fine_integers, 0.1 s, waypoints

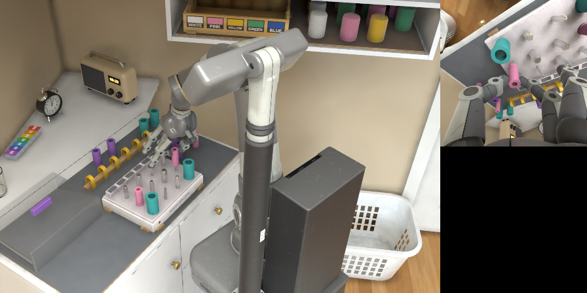R 532 -85 950, 21 0 -98, 25 97 6, 16, tips 0 -21 175, 30 95 176, 0 18 178, -30 95 176. Base. Camera -505 680 1986, 57 -53 -62, -68 -74 1
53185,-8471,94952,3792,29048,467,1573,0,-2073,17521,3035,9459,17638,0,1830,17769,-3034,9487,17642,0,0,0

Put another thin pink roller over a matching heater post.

53185,-8471,92352,3793,29028,473,16,0,-1498,17322,3034,9521,17598,0,930,17471,-3034,9595,17561,-14,-1,2
